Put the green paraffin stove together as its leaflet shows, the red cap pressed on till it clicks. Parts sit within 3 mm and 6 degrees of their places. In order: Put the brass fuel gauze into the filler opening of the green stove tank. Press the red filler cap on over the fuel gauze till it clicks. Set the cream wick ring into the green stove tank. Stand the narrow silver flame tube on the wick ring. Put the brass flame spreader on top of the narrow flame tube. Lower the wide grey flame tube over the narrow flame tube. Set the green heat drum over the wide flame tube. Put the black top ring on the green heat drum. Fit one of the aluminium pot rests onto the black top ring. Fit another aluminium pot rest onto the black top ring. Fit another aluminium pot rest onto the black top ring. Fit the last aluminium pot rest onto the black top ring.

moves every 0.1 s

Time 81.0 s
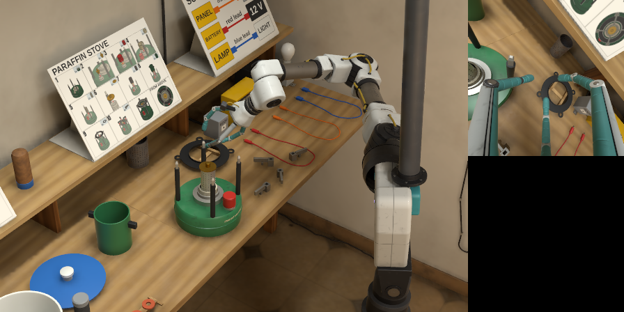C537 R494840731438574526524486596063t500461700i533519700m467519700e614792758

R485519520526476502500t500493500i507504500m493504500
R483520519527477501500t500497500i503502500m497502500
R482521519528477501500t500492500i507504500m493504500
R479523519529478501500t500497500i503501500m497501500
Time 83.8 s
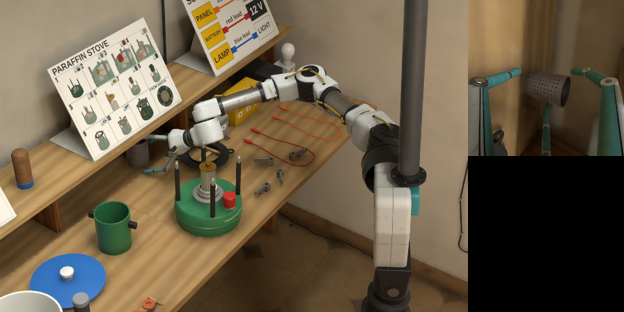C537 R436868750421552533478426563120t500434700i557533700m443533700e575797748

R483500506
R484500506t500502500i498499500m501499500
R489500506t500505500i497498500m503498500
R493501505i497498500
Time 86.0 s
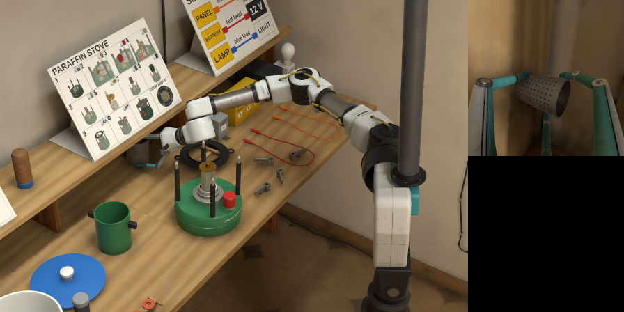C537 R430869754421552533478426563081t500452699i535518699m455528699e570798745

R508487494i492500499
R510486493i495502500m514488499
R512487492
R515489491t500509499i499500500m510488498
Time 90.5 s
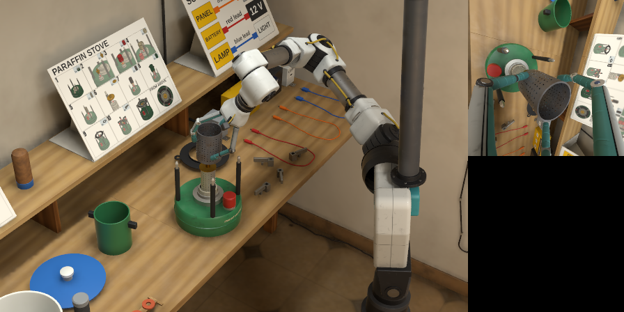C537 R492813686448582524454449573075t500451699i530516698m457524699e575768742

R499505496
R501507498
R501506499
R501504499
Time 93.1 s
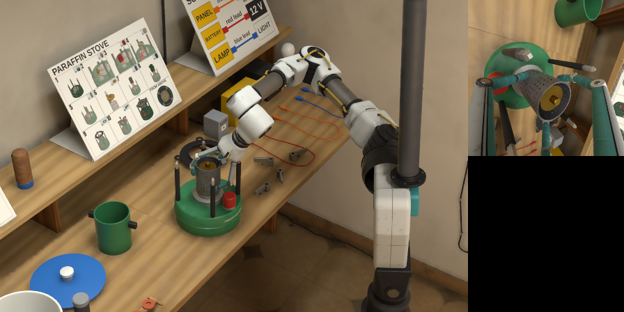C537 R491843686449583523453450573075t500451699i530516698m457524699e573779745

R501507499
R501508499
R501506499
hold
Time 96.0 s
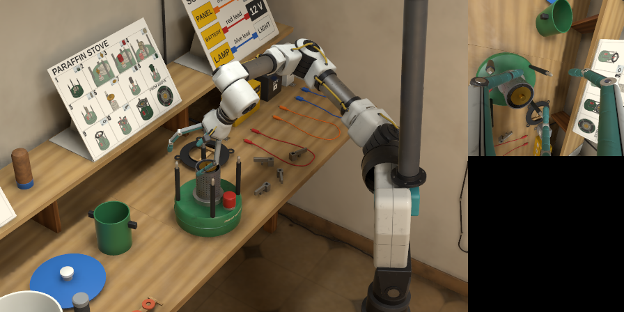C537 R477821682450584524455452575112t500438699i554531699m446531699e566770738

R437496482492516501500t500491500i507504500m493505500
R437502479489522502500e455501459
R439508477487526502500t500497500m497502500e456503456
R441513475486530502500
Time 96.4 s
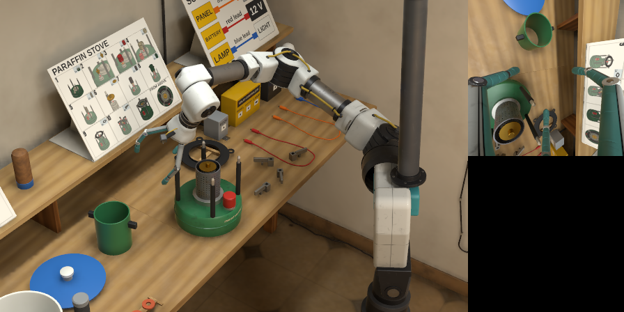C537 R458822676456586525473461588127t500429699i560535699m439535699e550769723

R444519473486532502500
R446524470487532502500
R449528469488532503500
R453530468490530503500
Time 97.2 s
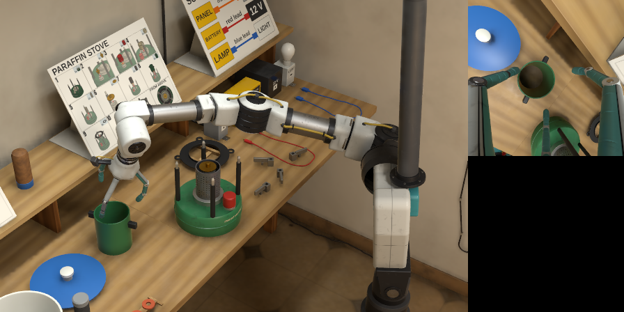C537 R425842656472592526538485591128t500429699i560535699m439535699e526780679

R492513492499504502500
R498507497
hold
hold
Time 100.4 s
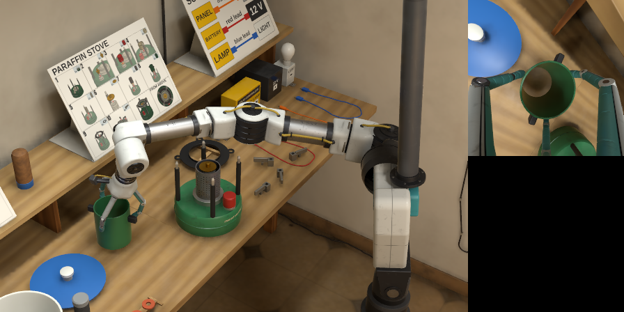C537 R424856655471592526540487590102t500443699i549529699m449530699e525788677

hold
hold
hold
R509490500500498500500
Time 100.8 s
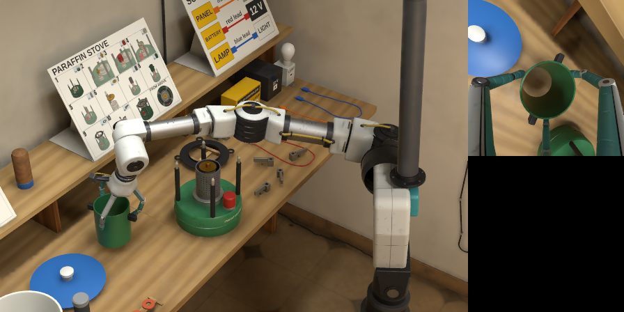C537 R424854655471592526540487591102t500443699i549529699m449530699e525787677

R519481502500495499500
R531469504499490498500
R540462506499485497500
R546457507499480496500
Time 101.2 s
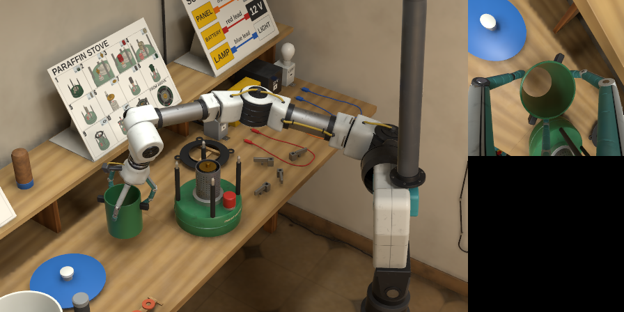C537 R434844656470593522528486595102t500443699i549529699m449530699e528782690

R549454508498477495500
R551452508498474495500
R551452509498472496500m526481497
R551452510498470497500
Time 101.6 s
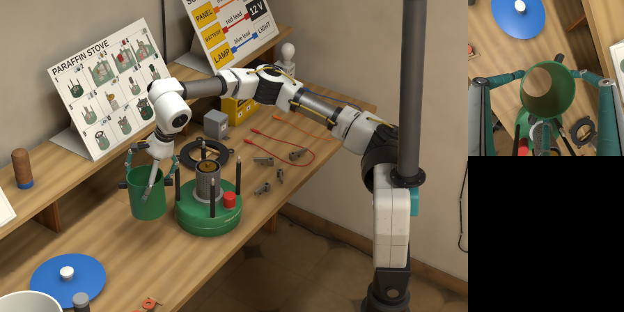C537 R451828659469594511496488599102t500443699i548529699m449529699e538776708

R551452511499469497500
R551453513499469498500
R551454515499468499500i476483497m527482497
R550456520498469501500
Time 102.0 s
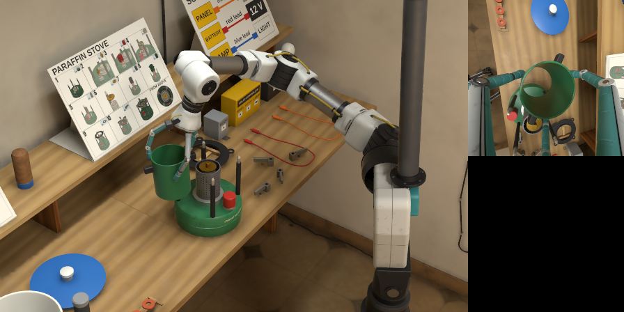C537 R469813663468595497459489591102t500443699i548529699m449529699e549772724

R550460526498470502500
R548471536499473502500
R546483544499475502500
R541498548499478502500
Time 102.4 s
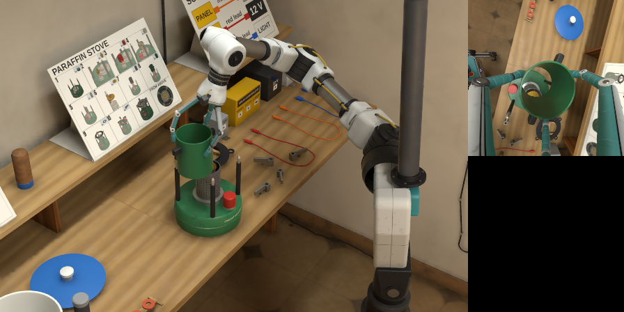C537 R483804674468594487435488575102t500443699i548529699m449529699e565775738

R535511546499482502500
R524523533500488502500e541523527
R514532518500494501500e530518518
R506537505e518518511
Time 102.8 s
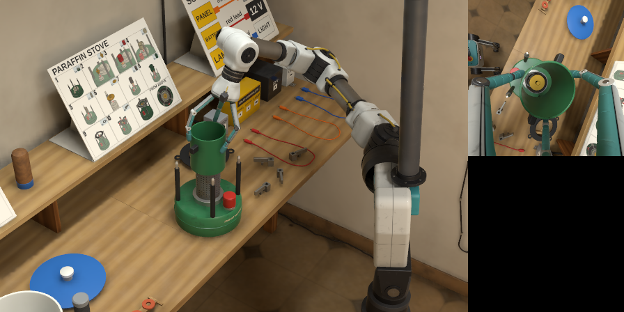C537 R493812687468593480424487563102t500443699i548529699m449529699e580782749

R502539499e512519508
R501540498e511518507
R501540499e511515506
R502538499
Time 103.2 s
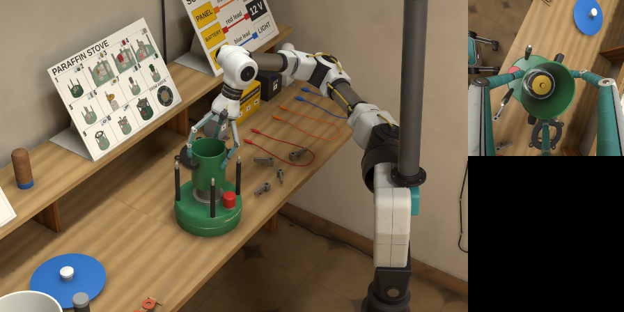C537 R493827687468593480424487563102t500443699i548529699m449529699e583788751

R501533499
R501524498
R501515499i477483497
R501506499
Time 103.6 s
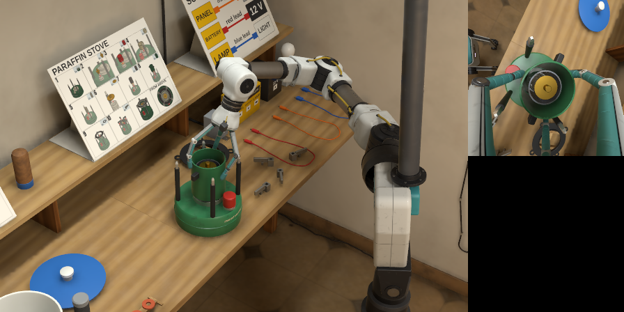C537 R493836687468593480424487563102t500443699i548529699m449529699e585792752

hold
hold
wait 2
R500499499501499500500
R500501499
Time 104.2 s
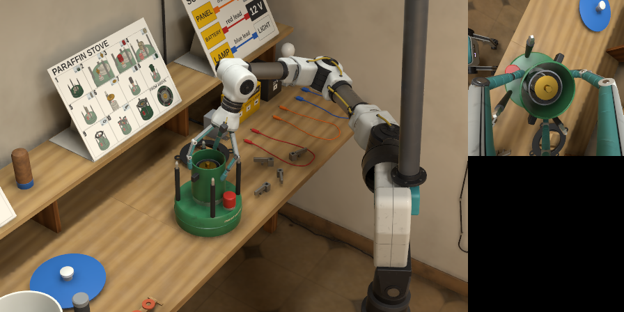C537 R493836687468593480423487563102t500443699i548529699m449529699e585792752

R500504499
R501506499
R502508499
R502509499
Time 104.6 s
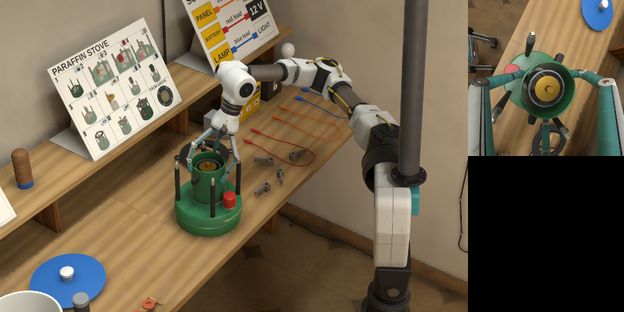C537 R493839687468593481423487562102t500443699i548529699m449529699e585793752

R501509498t499522499i477483497m526481497
R501506498
hold
R501499499
hold
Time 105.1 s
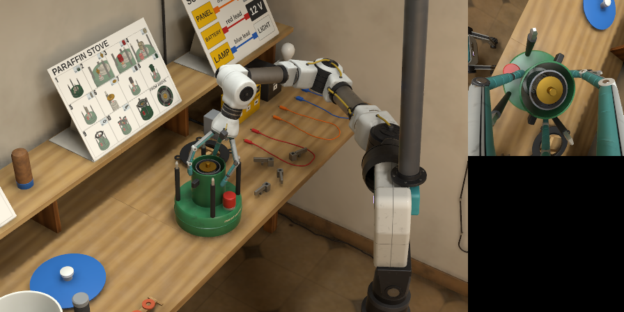C537 R493842687468593480423487562102t500442699i548528699m449529699e586794752

hold
R501499499t500511500i488491500m513491500
Rt500501500i500501500m500501500
Rt500499500i501501500m499500500
Rt500499500i501501500m499501500
Rt500498500i501500500m498500500
Rt500498500i502501500m498501500
Rt500495500i505503500m496502500
Rt500496500i505502500m498502500
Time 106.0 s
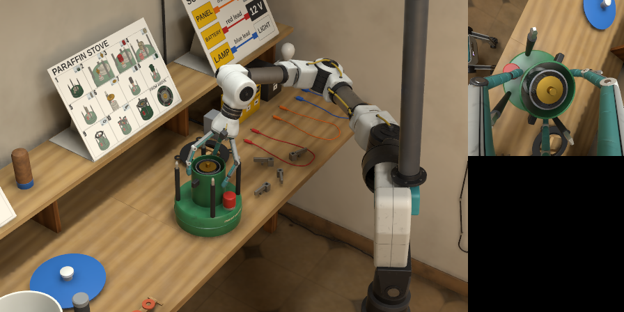C537 R493842687468593481423487562114t500436699i554532699m444532699e586794752

Rt500498500i503501500
hold
R500493499
R500483499
R504476500500501500500
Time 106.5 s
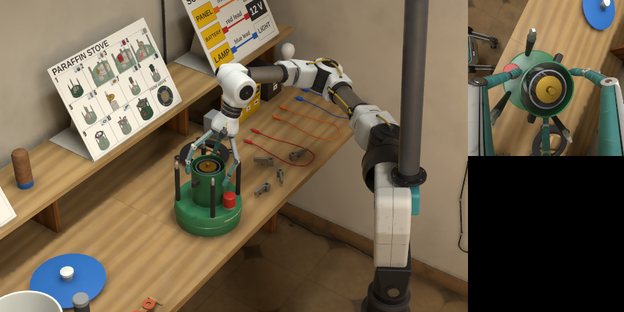C537 R493841687468593481423487562116t500435699i555532699m444532699e585793752

R510475503500502499500
R520478509500504498500i501500500
R531480517499508496500
R540486526499512494500t500496500i504502500m496502500
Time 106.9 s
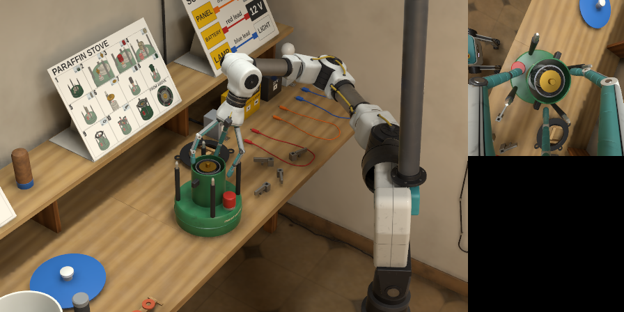C537 R497833689469593481425488565116t500435699i556532699m444532699e589791753

R545493533499516492500
R539504540500519491500t500496500i503502500m497502500
R528516545500522490500t500494500i506504500m495503500
R513527548501523489500t500496500i504502500m497502500
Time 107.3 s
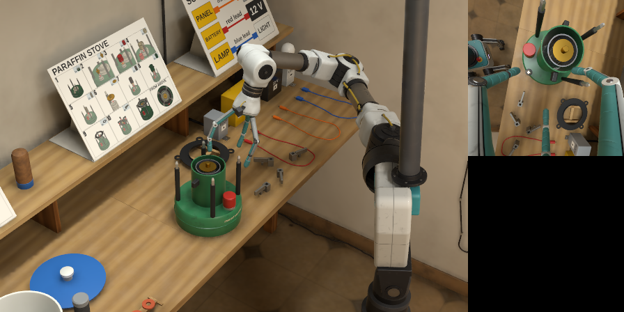C537 R512833704475596487441496581128t500429699i561535699m439535699e602792757

R500534549501525489500t500492500i507504500m493504500
R490537547502525490500t500497500i502501500m497502500e498504500
R483538546502525490500t500493500i506504500m494504500
R479537545503524491500t500497500i503502500m497502500
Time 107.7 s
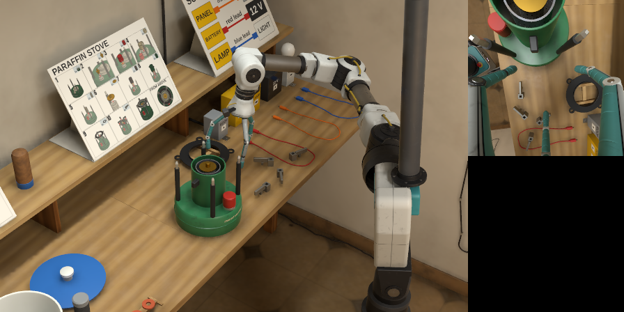C537 R511846722485599494468501595141t500423699i567538700m433539700e603794757

R477537545504523492500t500492500i507504500m493504500
R476537544504521494500t500497500i503502500m497502500
R475535543504519495500t500493500i506504500m494504500
R476532541504515497500t500497500i503502500m497502500
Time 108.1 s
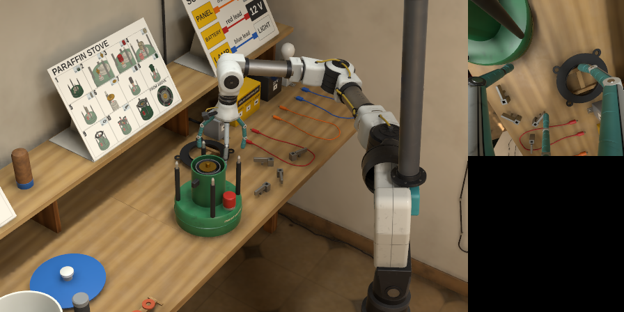C537 R503860739494600500494500600157t500415699i573542700m427543700e595796755

R478527537503510498500t500492500i507504500m493504500
R481522534502506500500t500491500i508504500m492504500
R483517532
R483515532
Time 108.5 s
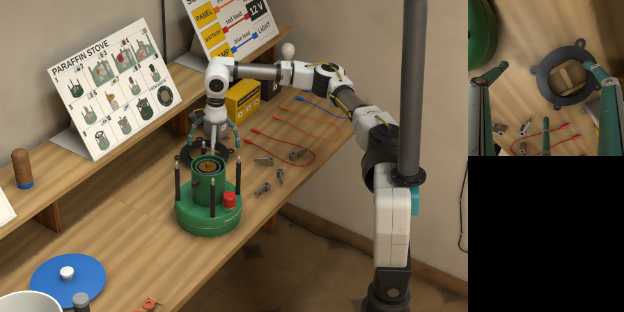C537 R495869752496600502504498600175t500404699i583548699m417548699e588798753

R482514531
R484512528
R488510522501500500500
R493505515
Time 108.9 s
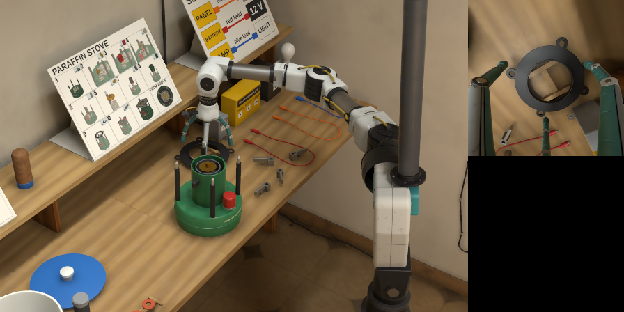C537 R489874762496600502504498600175t500404699i583548699m417548700e582800751

hold
R499499502
hold
hold
hold
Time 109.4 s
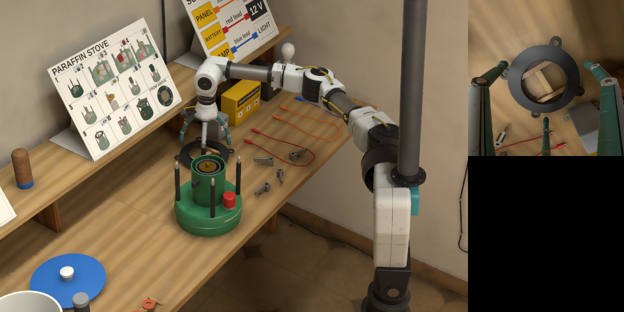C537 R488875764496600503504497600175t500404699i583548699m417548700e581800750

R502503498
R502508498
R502512498
R502512499
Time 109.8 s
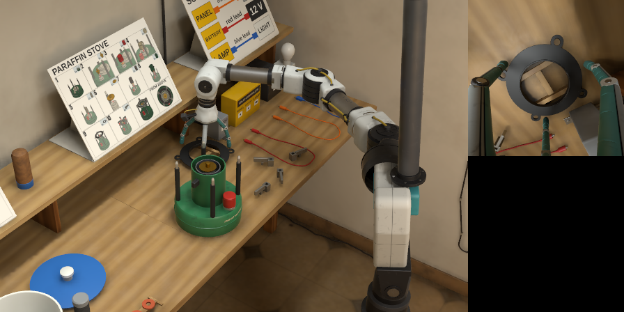C537 R488878764496600503504497600175t500404699i583548699m417548700e581801750

R502508499
R501503499
hold
Rt500504500i497499500m502499500
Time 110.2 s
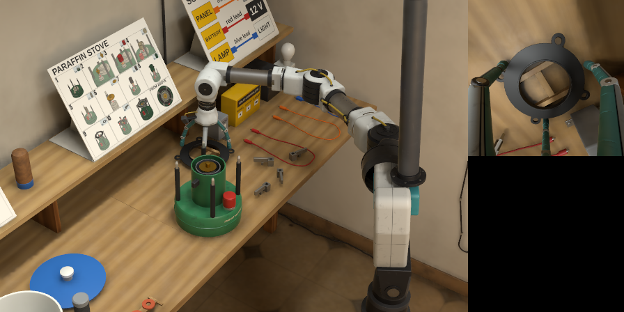C537 R488880764496600503504497600175t500404699i583548699m417548700e581802750

Rt500501500i495498500m504498500
Ri496498500m504498500
Ri496497500m504498500
Rt500507502i494496502m506496502
Rt500517504i482490505m518490505
Rt500526506i470483507m530483507
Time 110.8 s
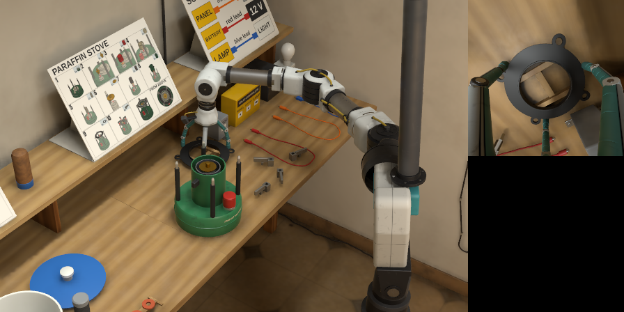C537 R488880764496600503504497600170t500407700i578545700m421545700e581802750

Rt500526505i466481506m533481506
R501497499t500524505m533481506
R501489499
R501480499e499492499
R501476498i467480506m532482506
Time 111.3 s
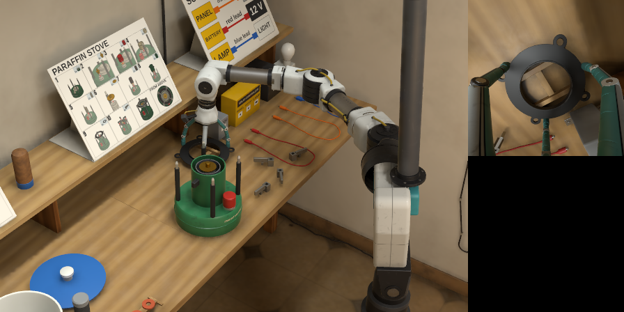C537 R488877764496600503504497600168t500409700i578546700m422546700e581801751

R502479498
R501487498
Ri467481506m533481507
hold
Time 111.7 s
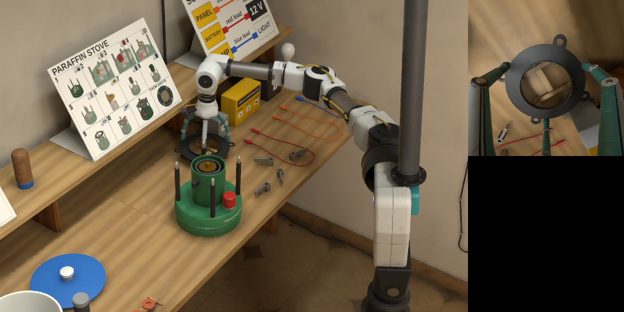C537 R488873764496600503504497600168t500409700i578546700m422546700e581799751

hold
hold
R505490494m533482506
R510481488
R516469481
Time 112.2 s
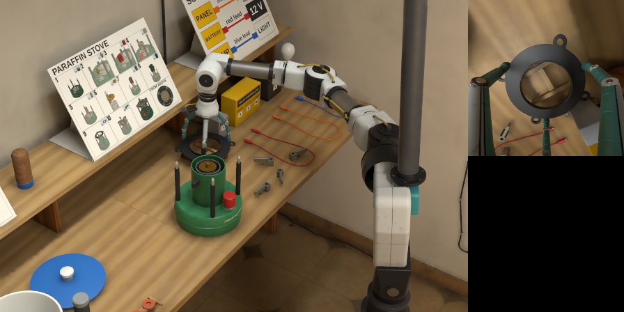C537 R490870763496600503504497600168t500409700i578546700m422546700e582798751

R519460476
R522453473
R522449470
R522447470499501500500i466482506m533482506
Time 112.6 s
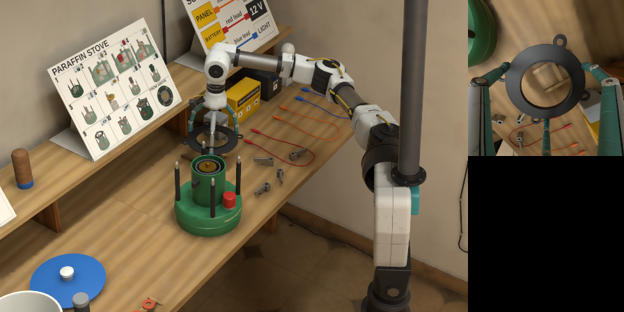C537 R495858756495600503504497600168t500409700i578546700m422546700e589794754

R520446469
R518446468499501499500
R514447465500501499500
R509450460m533483506e489482495
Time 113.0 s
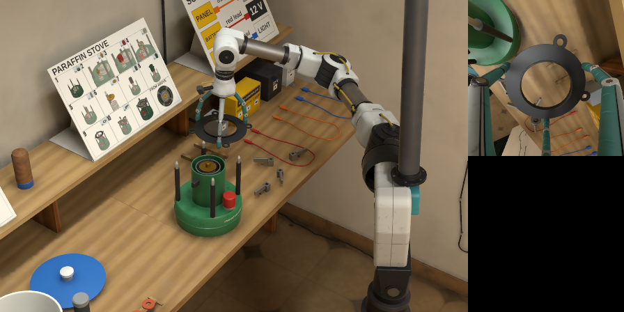C537 R503837744495600503505497600168t500410700i578546700m422546700e591790754

R504455454
R499463448500501499500
R495473443
R490483440e474487488
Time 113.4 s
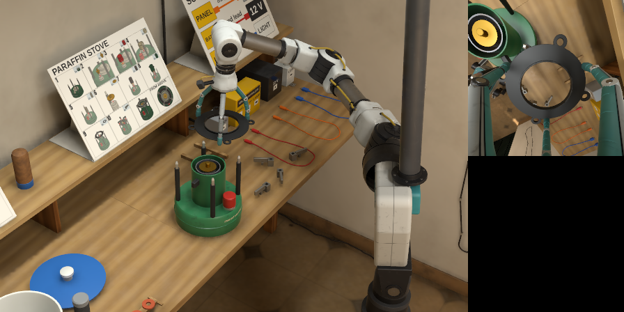C537 R503825729496600503506497600168t500410700i578546700m422547700e584784751

R488489439499501500500e474484486
R487495438e472486484
R486498438
R486502440i466483506m533483506
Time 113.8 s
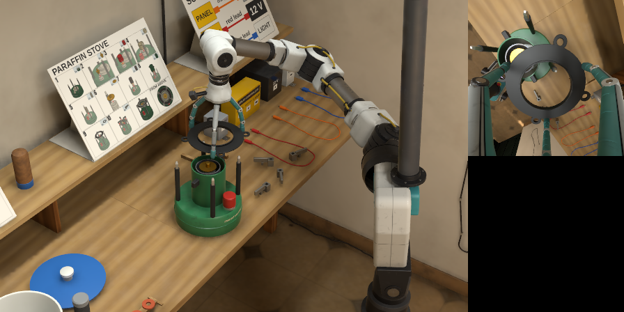C537 R498822705496600503507497600168t500410700i578546700m422547700e574779745

R486505446
R489506456
R492507467
R496507481
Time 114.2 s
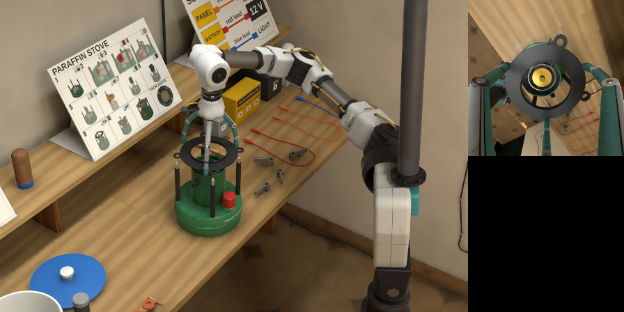C537 R494824690496600503507497600168t500410700i578547700m422547700e564778739

R499506492
R501503498
hold
hold
